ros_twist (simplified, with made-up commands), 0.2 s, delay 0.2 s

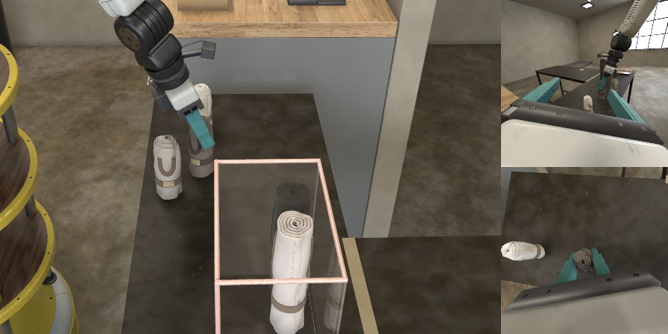R 664 -100 85, 34 13 -93, 34 -94 0, 32. L 547 220 238, 59 -81 -7, -78 -55 -29, 110. Camera 694 -1105 770, 5 80 -60, 100 -5 2

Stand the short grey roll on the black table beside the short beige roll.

right_twist: {linear: {x: -0.001, y: 0.001, z: -0.002}, angular: {x: 0.00, y: 0.00, z: 0.00}}
right_gripper: {position: 0.072}
left_twist: {linear: {x: 0.000, y: 0.000, z: 0.000}, angular: {x: 0.00, y: 0.00, z: 0.00}}
left_gripper: {position: 0.110}
